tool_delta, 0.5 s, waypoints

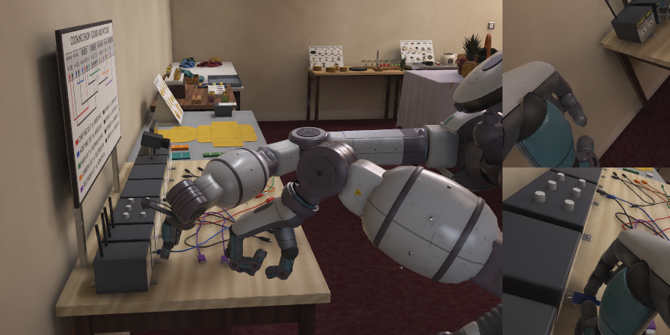R -241 669 1321, -30 95 2, 2 -1 100, 0, tips 24 43 133, 27 70 135, 9 56 78. L 15 470 835, 0 100 0, 96 0 -29, 6, tips 24 -39 133, 26 -77 135, 9 -54 93. Base. Camera 702, 0 30 95, 100 0 0

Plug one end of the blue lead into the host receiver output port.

R509499503500500500500t505520489i504481488m500500500 L500499500500500500499t499501500i500500500m500500500 B500500500
